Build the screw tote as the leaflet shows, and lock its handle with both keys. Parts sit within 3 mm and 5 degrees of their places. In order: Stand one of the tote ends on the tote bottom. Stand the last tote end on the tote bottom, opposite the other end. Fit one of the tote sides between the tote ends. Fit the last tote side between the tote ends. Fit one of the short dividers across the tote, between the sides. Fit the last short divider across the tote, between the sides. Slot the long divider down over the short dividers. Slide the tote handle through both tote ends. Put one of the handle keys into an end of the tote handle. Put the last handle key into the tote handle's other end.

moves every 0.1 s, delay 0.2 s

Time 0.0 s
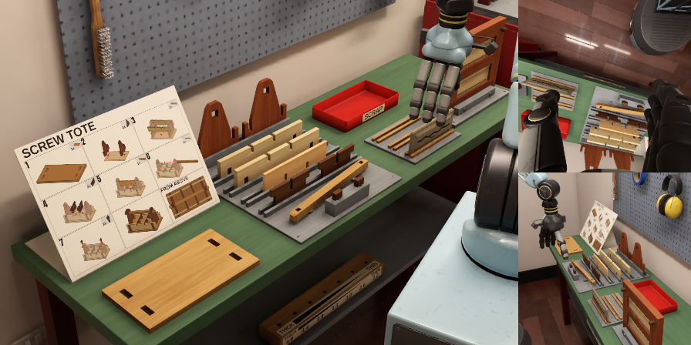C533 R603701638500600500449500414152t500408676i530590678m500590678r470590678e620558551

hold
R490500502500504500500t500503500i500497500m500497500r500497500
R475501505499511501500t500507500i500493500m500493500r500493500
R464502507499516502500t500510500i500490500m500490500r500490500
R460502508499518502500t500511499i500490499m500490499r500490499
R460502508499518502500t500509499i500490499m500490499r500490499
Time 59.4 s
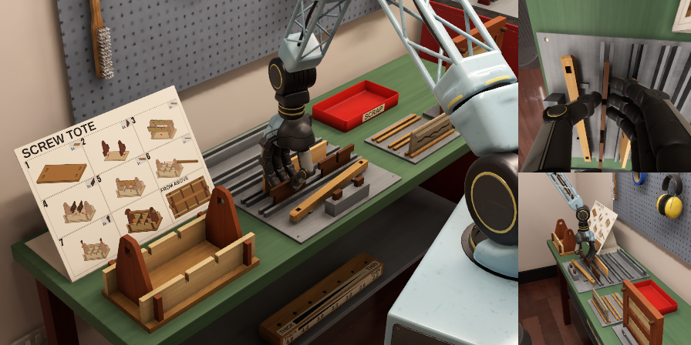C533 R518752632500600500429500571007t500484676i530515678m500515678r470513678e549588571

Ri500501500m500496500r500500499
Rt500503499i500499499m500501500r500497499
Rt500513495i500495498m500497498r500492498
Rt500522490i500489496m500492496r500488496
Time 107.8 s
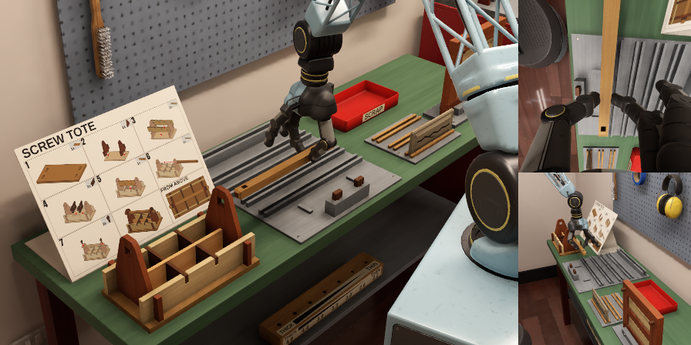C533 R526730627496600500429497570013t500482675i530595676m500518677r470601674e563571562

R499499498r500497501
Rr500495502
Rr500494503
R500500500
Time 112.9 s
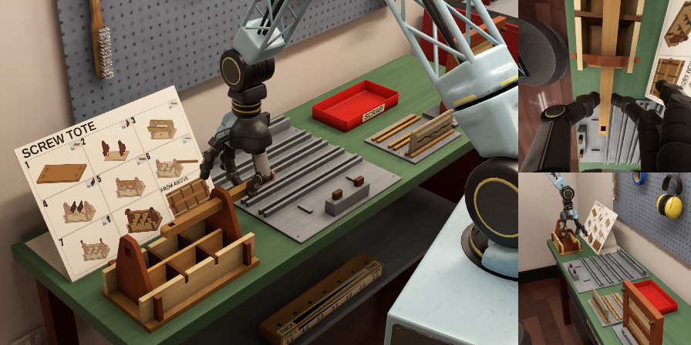C533 R492730593497600500429498570013t500482675i530595676m500518677r470595676e541567544

hold
R500500500t500517493m500471486
Rt500506498m500490497
Rt500499500m500500501
Rm500501500
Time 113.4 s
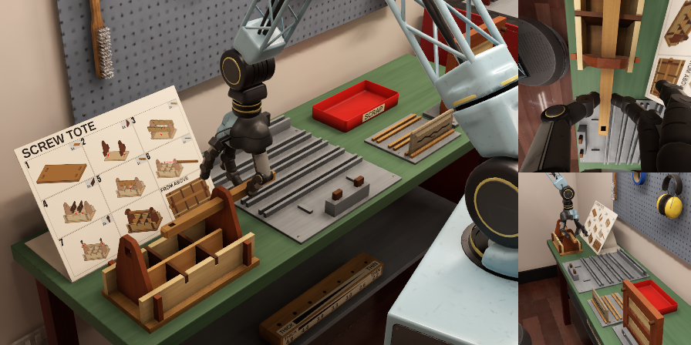C533 R492730593497600500429498570013t500482675i530595676m500518677r470595676e541567544

hold
R500499500t500500499m500500499
R500498500t500497499m500502499
R500495500t500492500i500510495m500506500r500510495
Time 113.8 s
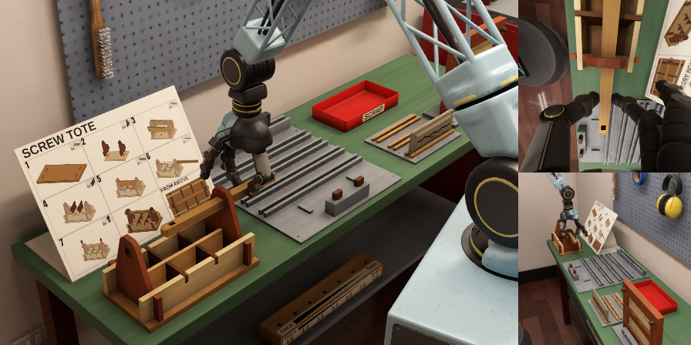C533 R492730593497600500429498570018t500480675i530595676m500521678r470595676e541567544

R500487500t500491501i500517491m500507500r500517491
R499479499t500494501i500517490m500504501r500517490
R495469494i500516489m500501500r500516489
R489465488i500513490r500513490
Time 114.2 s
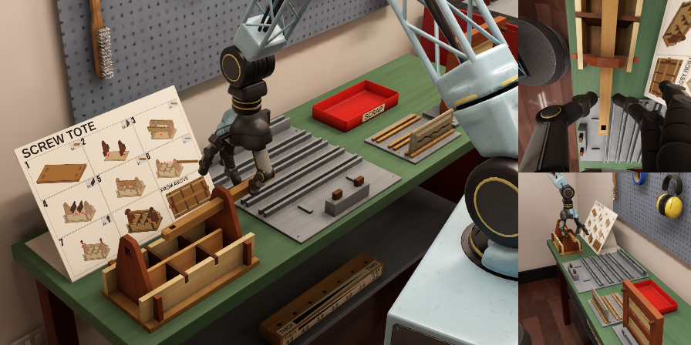C533 R492726593497600500429498570030t500473675i530606670m500526678r470606671e543564541

R477476477500500499500i500511492r500511491
R466491467500500498500i500506496r500507494
R461500464500500498500i500504497
R464503465500500498500i500501499r500502498
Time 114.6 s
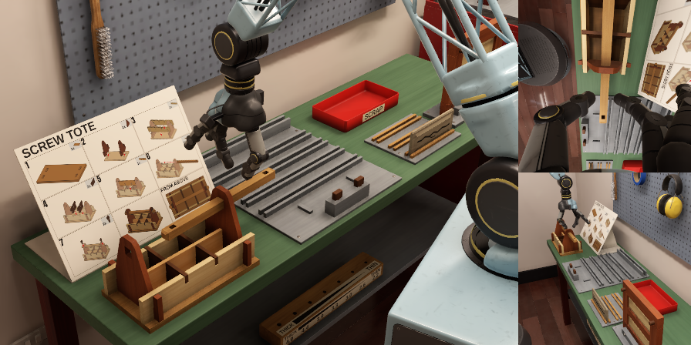C533 R485714586497600500429498571031t500472676i530623659m500526678r470622659e542559531

R474511474
R482521484i500502498
R491528493
R498529498t500501500i500503497m500499500
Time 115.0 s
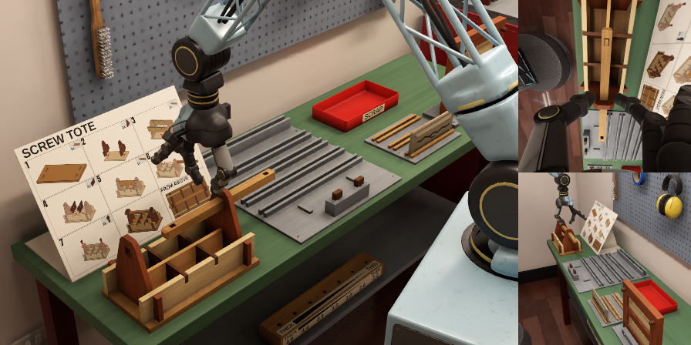C533 R472716573500600500429500571031t500472676i530622659m500526678r470624657e534561527

R500524500t500504500i500502498m500496500
R500518500
R500509500t500504500m500496500
Rt500504500m500496500
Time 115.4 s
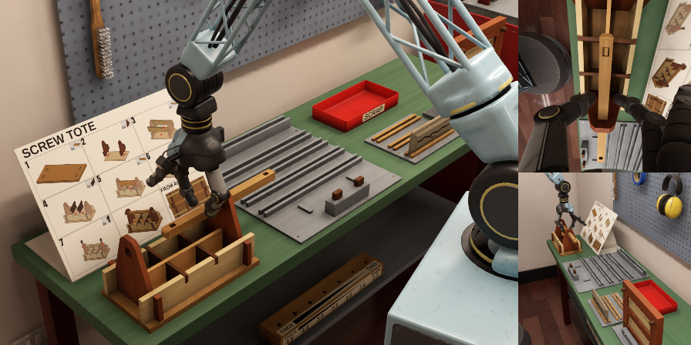C533 R470728571500600500429500571030t500473676i530622659m500525678r470624657e528567530

Rt500504500m500496500
Rt500504500m500496500
Rt500504500m500496500
Rt500501500m500499500
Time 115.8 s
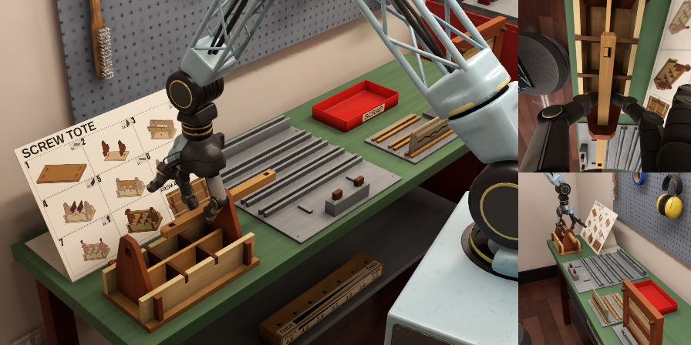C533 R470730571499600500429500571019t500478676i530622660m500520678r470624657e527569531

Rt500509496i500501499m500486494r500498502
Rt500518492i500497502m500472486r500495504
Rt500524488i500494505m500464480r500493506
Rt500523490i500493506m500465482r500492506
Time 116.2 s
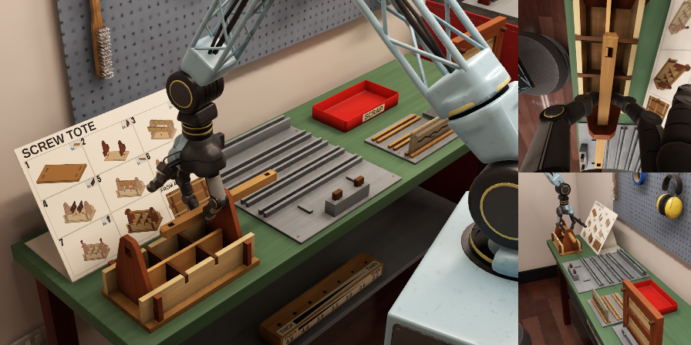C533 R470730571499600500429500571016t500479676i530621660m500519678r470624657e527569531

R499500499i500494504m500465482r500492506
R494500494t500522490i500495503r500492506
R489500488500500499500i500496503r500492505
R485500484500499499500i500493504r500492505
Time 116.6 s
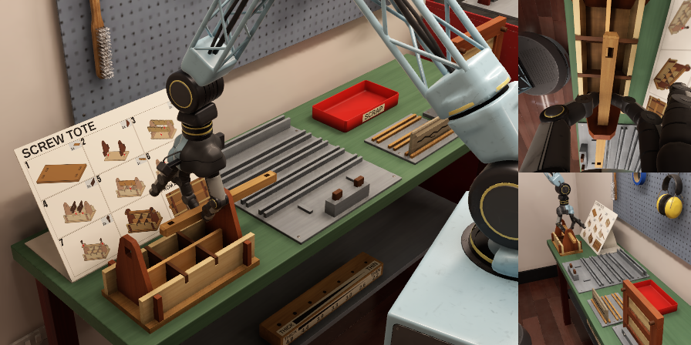C533 R469730571499600500429500571013t500481675i530612667m500518677r470616664e527569530

R483500483r500492505
R484500483500499500500i500497502r500492504
R486500485500499499500i500496502r500492504
R489500489r500493504
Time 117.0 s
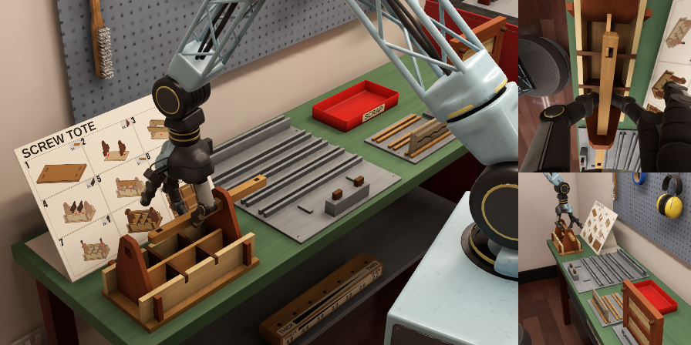C533 R462730564500600500428500570013t500481675i530604672m500518677r470605671e522570526

R492500492i500498501
R495499494i500498501r500496503
R495499494
R494500494
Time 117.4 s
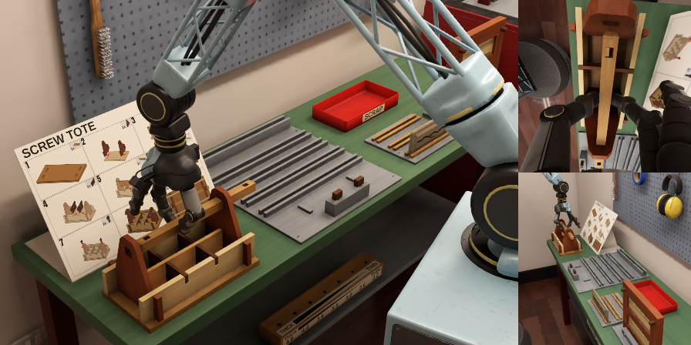C533 R458730559501600500428501569013t500481675i530601674m500518677r470598675e520570523

R493500493
R491500491
R489499490
R488499489
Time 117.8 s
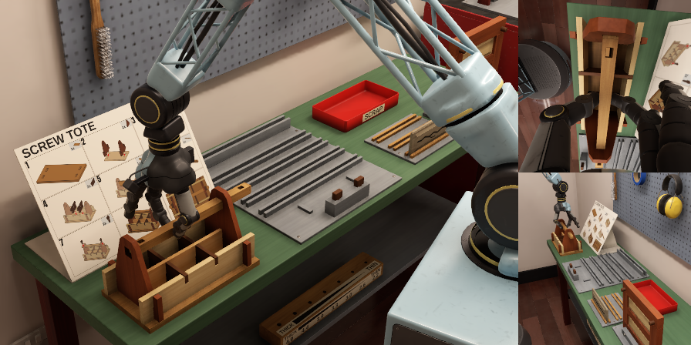C533 R456730557501600500428501569013t500481675i530600675m500518677r470595676e519571522

R488499488
R489499489
R491499491
R495499495
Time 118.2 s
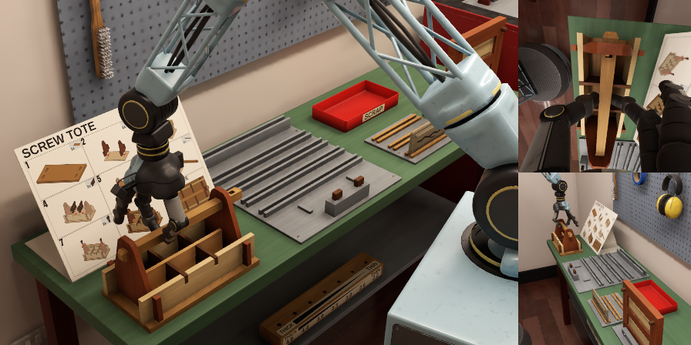C533 R451730552501600500428501569013t500481675i530600675m500518677r470595676e516572519

hold
R501499502
R502499502
R502499502
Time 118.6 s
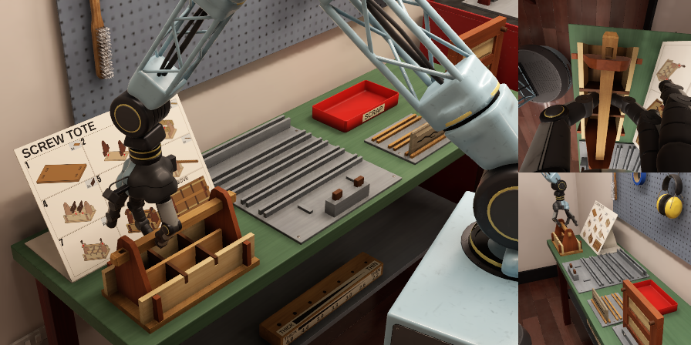C533 R448730550501600500428501569013t500481675i530600675m500518677r470595676e515572517

hold
R501499501
hold
hold
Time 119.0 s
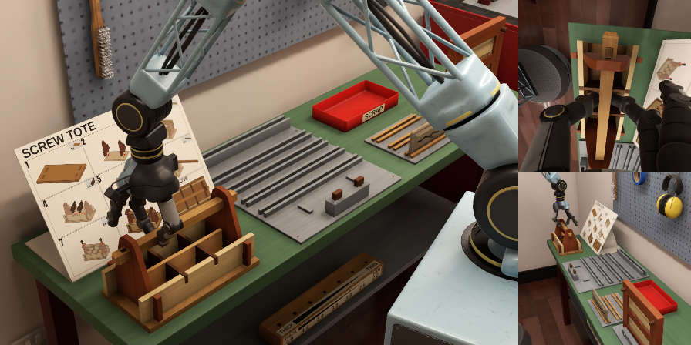C533 R449730550501600500428501569013t500481675i530600675m500517677r470595676e515572518

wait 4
R500498500
hold
hold
R500499500t500517493i500499500m500473487r500499500
R500500500t500506498m500490497r500499500
Rt500499500i500501500m500500501r500501500
Ri500501500m500501500r500501500
R500499500t500500499
Rt500500499m500501499
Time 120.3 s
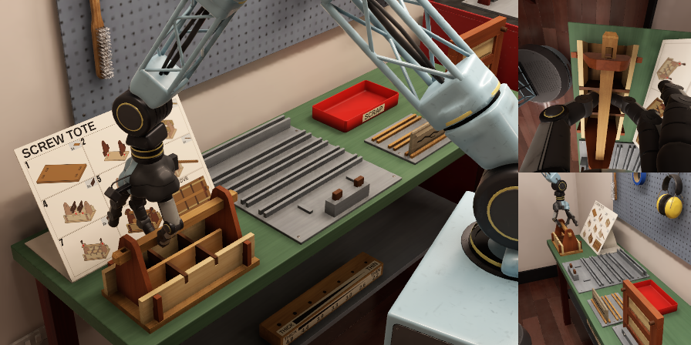C533 R449730550501600500428501569016t500480675i530599675m500518678r470595676e515572518

R501497500t500498499m500502499
R501494500t500494500i500508495m500506500r500509495
R500487500t500493501i500513491m500506501r500516491
R500479500500499500500i500518487r500521487
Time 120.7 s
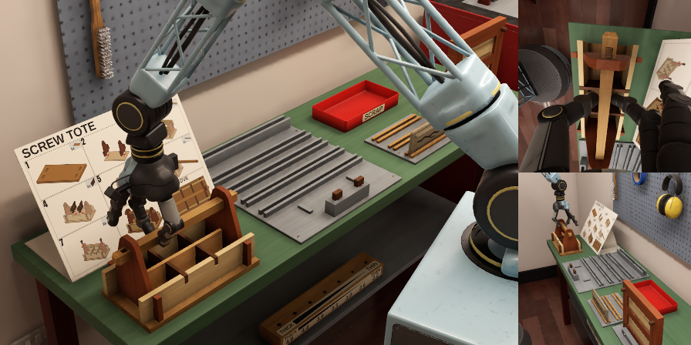C533 R449729550501600500428501569020t500478674i530600675m500521677r470596676e516571517

R503468502500498500500t500497501i500515489r500519487
R508460505500497500500t500497501i500511492m500502500r500513490
R520466514500492500500t500496500i500507495m500503500r500508493
R532478523499486500500t500497500i500505496m500503500
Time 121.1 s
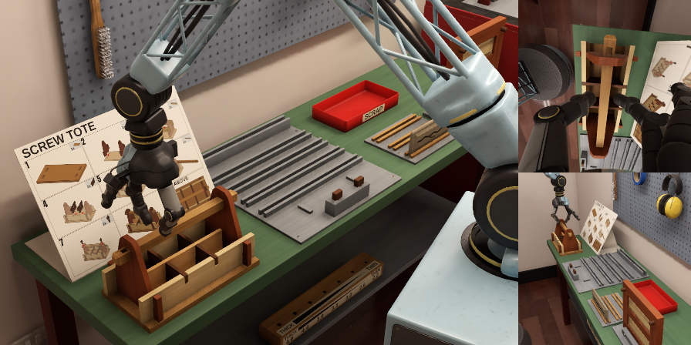C533 R450718551501600500426500568031t500472675i530618662m500526678r470619662e523564515

R539491528499482500500r500504496
R540499529500481500500
R540504528500482499500r500503497
R540504528500482499500
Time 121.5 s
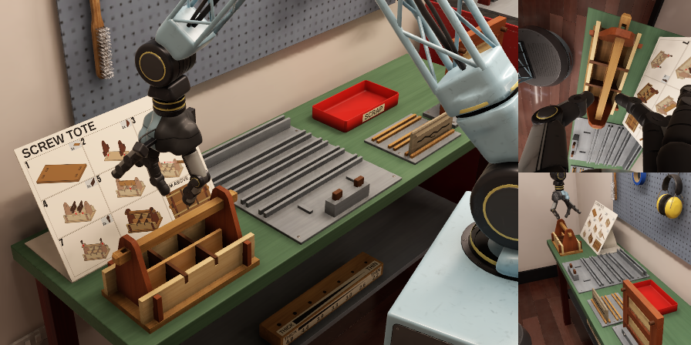C533 R464710561500600500413500550037t500469676i530624657m500529678r470620661e536558522

R541504528499482500500e526496523
R541503528500482500500r500503497e527497523
R540503529500482500500r500503497e526498520
R540503528500482500500r500503497
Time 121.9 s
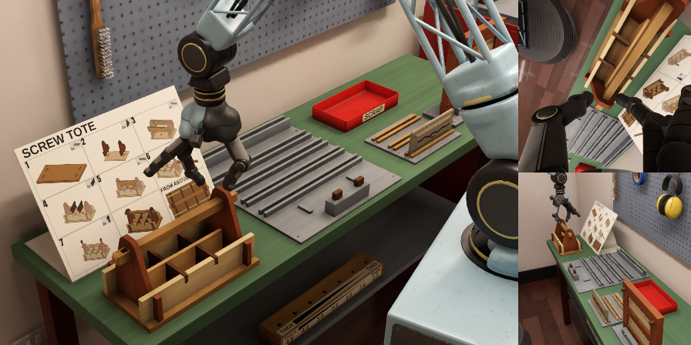C533 R479712572500600500404500527037t500469676i530625657m500529678r470619662e544556529

R540503528500482500500r500503497
R541503528500482500500r500503497
R540504529500481499500
R540504529500481499500r500505496
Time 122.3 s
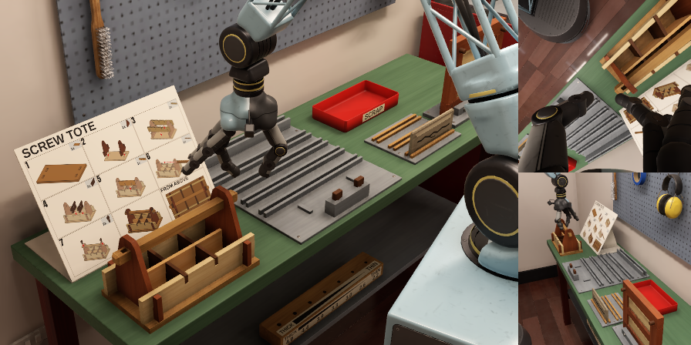C533 R497713585500600500400500499037t500469676i530625657m500529678r470617664e555556537

R540504528500482500500r500506495
R540503528500482500500
R540503528500482500500r500505496
R540503528500482500500r500505496
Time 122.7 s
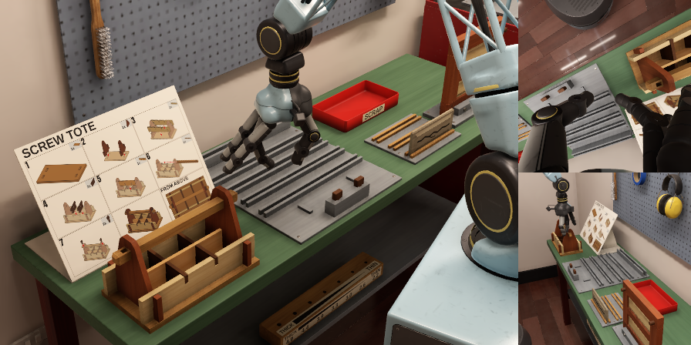C533 R517715599500600500405500468037t500469676i530625657m500529678r470619662e570557547

R540505529500482500500r500505496
R540507528500482500500r500503497
R535515524500484500500
R529524520500487500500
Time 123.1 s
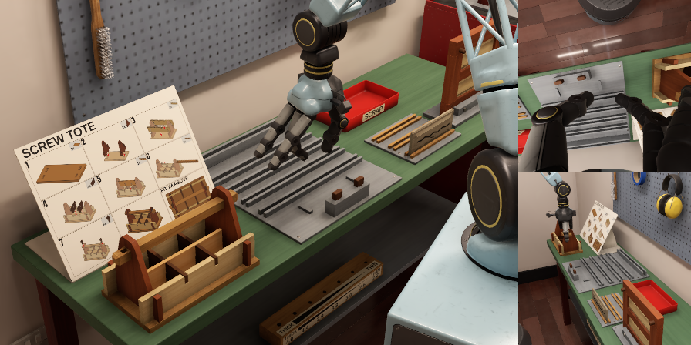C533 R532716610500600500416500445037t500469676i530625657m500529678r470623659e579558553

R518532514501492500500
R510536507501496500500
R504536502
R501533500
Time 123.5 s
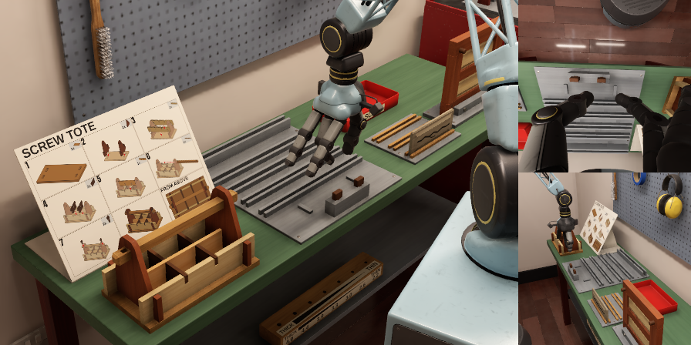C533 R545728619499600500429499429037t500469676i530625657m500529678r470624657e587567565

R499524499
R500515499
R500507500500499500500
R500503500
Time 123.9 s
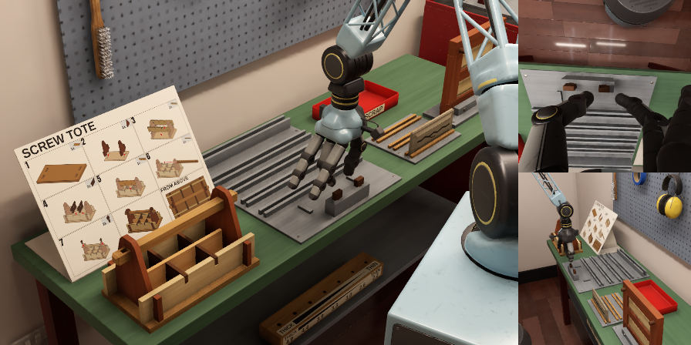C533 R546741620499600500430499429037t500469676i530625657m500529678r470624657e583574571

hold
hold
hold
R500500500
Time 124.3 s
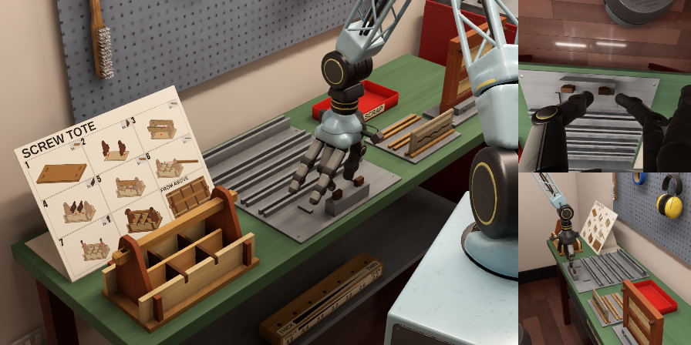C533 R546742620499600500430499428037t500469676i530625657m500529678r470625657e583575572

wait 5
R500501500
hold
hold
hold
R500505500500501500500
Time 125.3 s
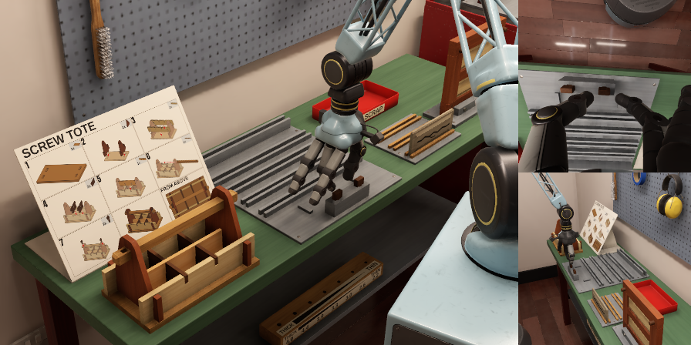C533 R546743620499600500430499428037t500469676i530625657m500529678r470625657e583575572

R500511500
R499515500
R500517500
R500514500
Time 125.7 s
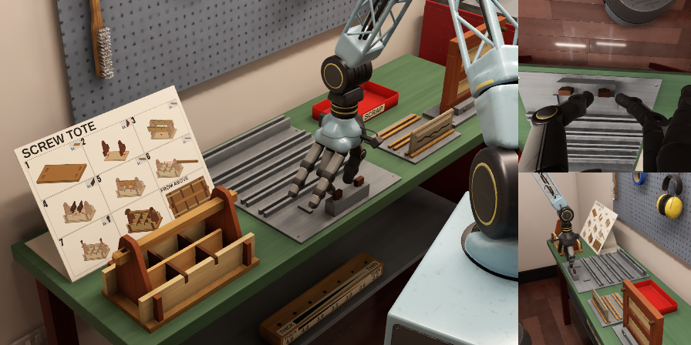C533 R546747620499600499429499429037t500469676i530625657m500529678r470625657e582577574

R500509500t500501500m500498500
R500505500t500504500m500495500
R500502500m500495500
Rt500504500m500495500
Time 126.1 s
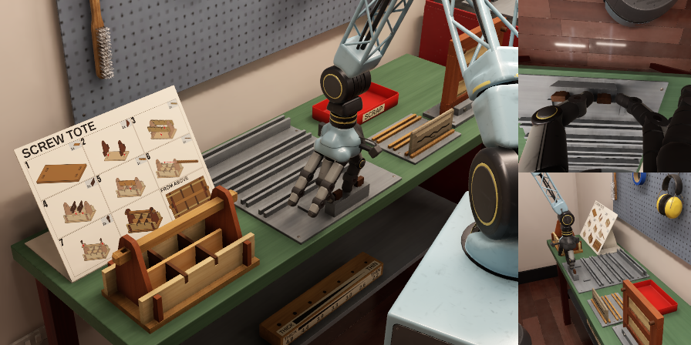C533 R546751620500600499430499429035t500470676i530625657m500528678r470625657e580581576

Rt500504500m500495500
Rt500504500m500495500
R500500500t500504500m500495500
Rt500499500m500499499
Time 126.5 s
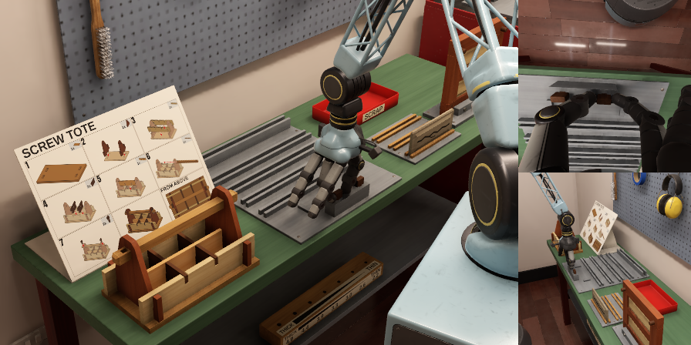C533 R546751620499600500430499429024t500474676i530625657m500522678r470625657e580581576

Rt500508497i500497503m500485494r500497503
Rt500518493i500493506m500472487r500493506
Rt500525489i500493506m500464481
Ri500492506m500465482r500492506
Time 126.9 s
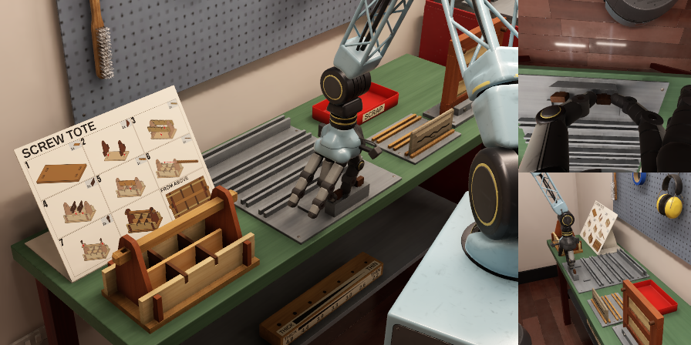C533 R546751620499600500430499429021t500475675i530622659m500519677r470622659e580581576

Rt500524490i500492506r500492506
R500498500i500492506r500492506
R500490500i500492505r500492505
R500479499i500492505r500492505
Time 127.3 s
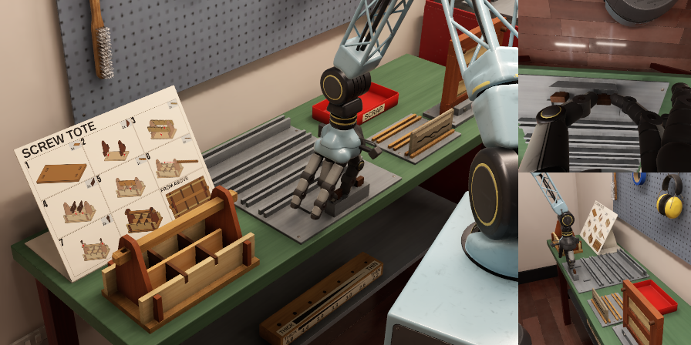C533 R546751620499600500430499429019t500477675i530613667m500519677r470613667e580580576

R500465499i500492505r500492505
R499456499i500492505r500492505
R496451496500502500500
R491450492500504500500
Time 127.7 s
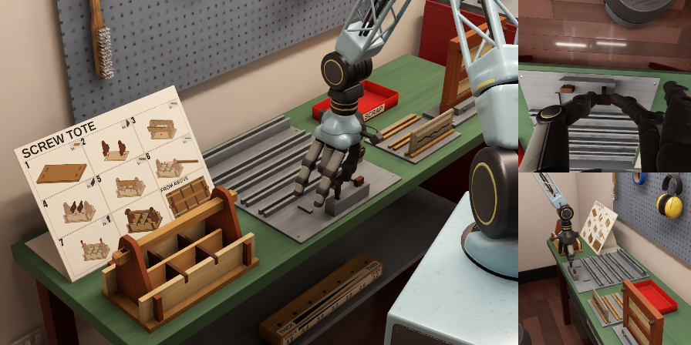C533 R545737620499600500430500429019t500477675i530603673m500519677r470603673e585571569

R480455485499508500500
R471463479499511500500
R464475474499514500500
R460484470499516500500
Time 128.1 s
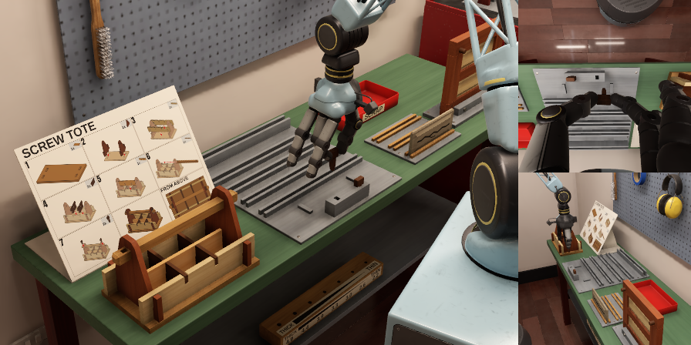C533 R538718613499600500422499437019t500477675i530600675m500519677r470600675e584559555

R457490469500517500500
R457493469500517500500
R457493468499517500500
R458494468499517500500
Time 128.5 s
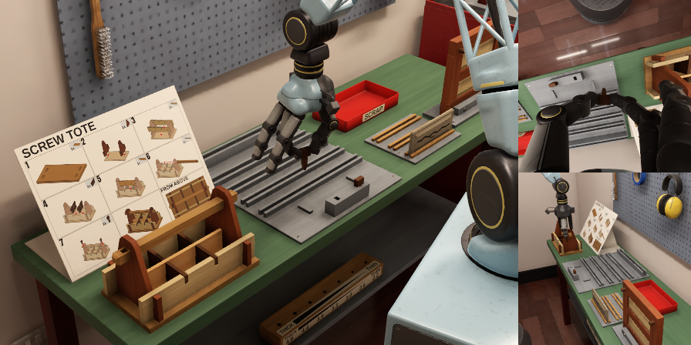C533 R522713602499600500410499456019t500477675i530600675m500519677r470600675e575556548

R457494468500516501500
R457493468500517501500
R458493468500517500500
R458494468499517500500
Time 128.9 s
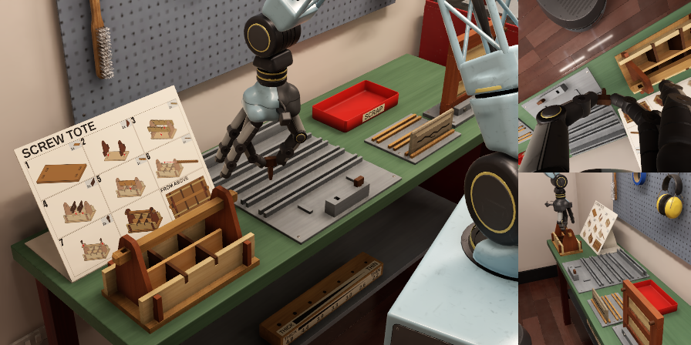C533 R501709586498600500401499484019t500477675i530600675m500519677r470600675e561553537

R457494468500517501500
R457493469500517501500
R457493468500516500500
R457494468500516500500
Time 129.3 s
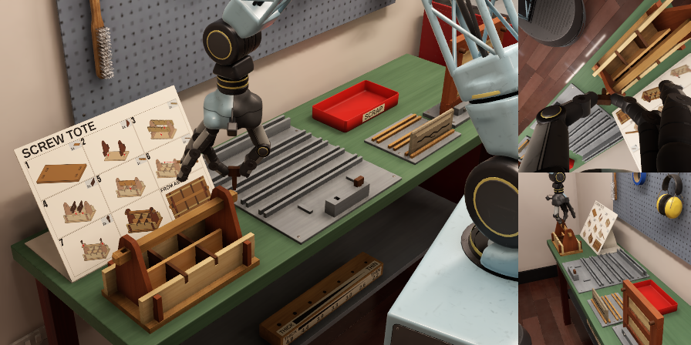C533 R482707571498600500401498511019t500477675i530600675m500519677r470600675e550553528

R457494468500517501500
R458493468500517501500
R458493469500517501500
R457494469500517501500
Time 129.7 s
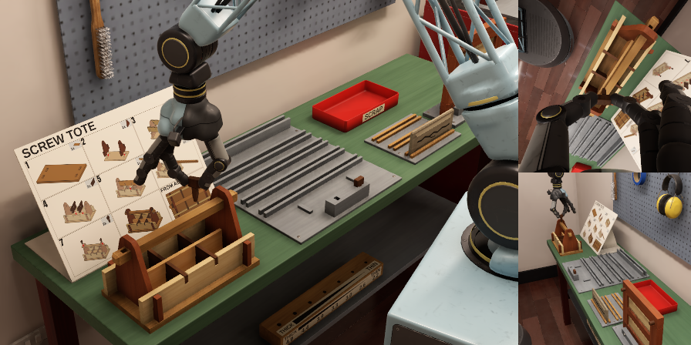C533 R465704559498600501406498533019t500477675i530600675m500519677r470600675e542554522

R457494468500517500500
R458494468500517501500
R460498470500516501500
R464504474500514501500
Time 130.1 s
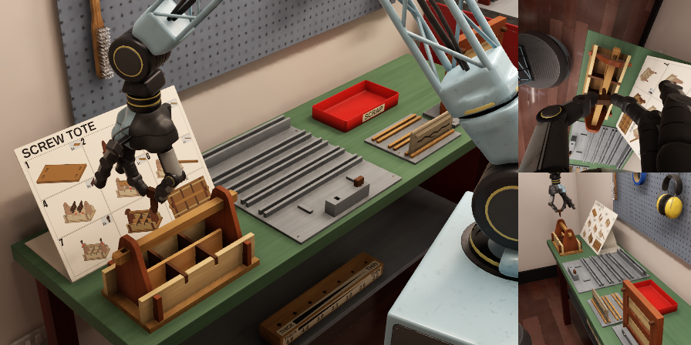C533 R444701543498600501419498559019t500477675i530600675m500519677r470600675e529558511

R476516483500509501500
R489526492500504501500
R498523498
R500514500500501500500
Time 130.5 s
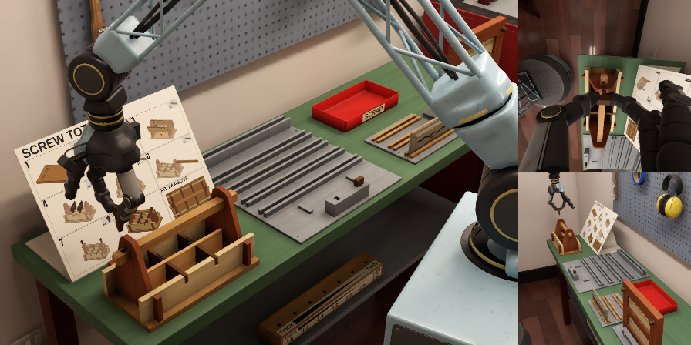C533 R434706535498600502429498570019t500477675i530600675m500519677r470600675e522563506

R501507500
R500504500
hold
hold
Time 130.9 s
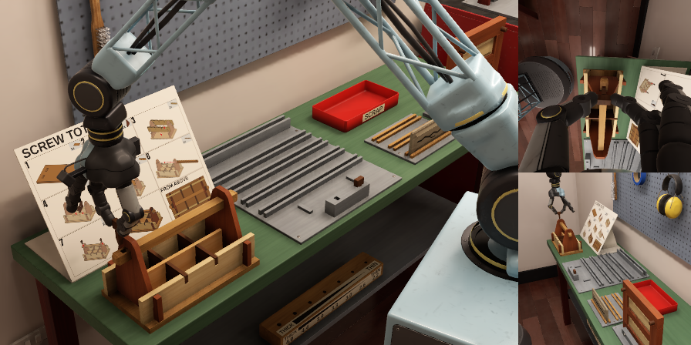C533 R433712535498600501430498571019t500477675i530600675m500519677r470600675e517566507

hold
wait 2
R501501501
R501503501499499500500
R502505502
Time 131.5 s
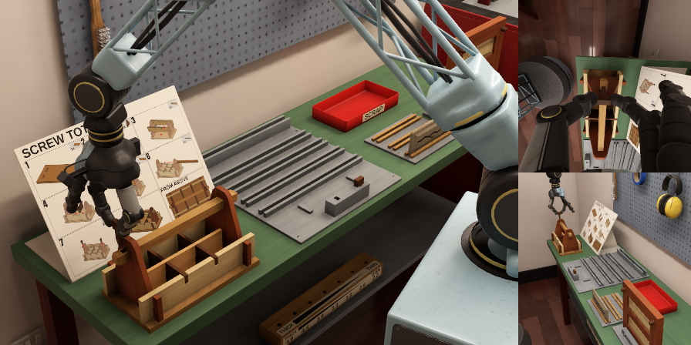C533 R433712535498600502430498571019t500477675i530600675m500519677r470600675e517566507

R502505503
R502505502
R501505501
R501505501499499500500
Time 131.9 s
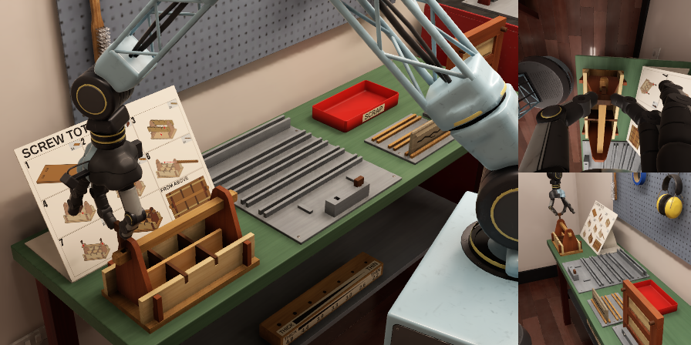C533 R434714536498600501429498570019t500477675i530600675m500519677r470600675e517567508

R501505501
R501506501
R500506500
R500505500
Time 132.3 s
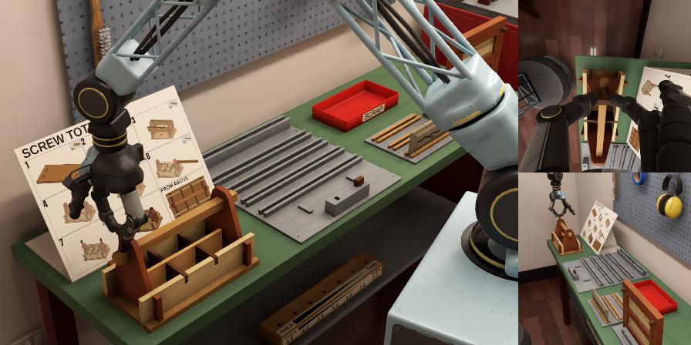C533 R434717536498600500428499570019t500477675i530600675m500519677r470600675e516568510

R500505500
R500505500
R500506500
R500506500
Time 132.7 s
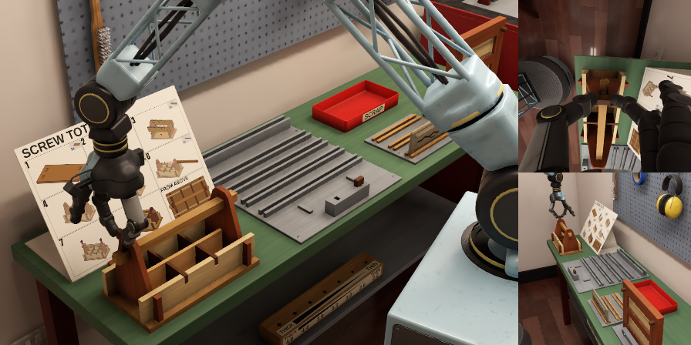C533 R434719536498600500428499570019t500477675i530600675m500519677r470600675e515569510

R501505500
R500505500
R500506500
R500506500
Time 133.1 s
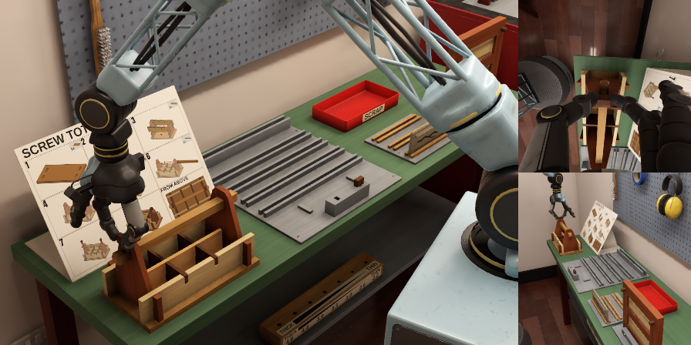C533 R434721536498600500428499570019t500477675i530600675m500519677r470600675e514570510

R500505500
R500505500
R500505501
R500504501
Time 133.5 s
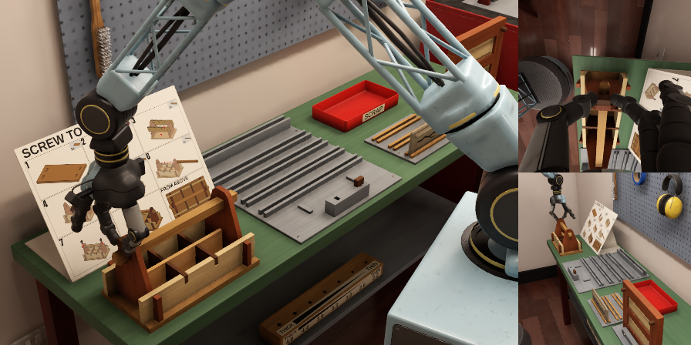C533 R434724536498600500428499570019t500477675i530600675m500519677r470600675e513572511

R500502500
hold
hold
hold
Rt500513495m500479492
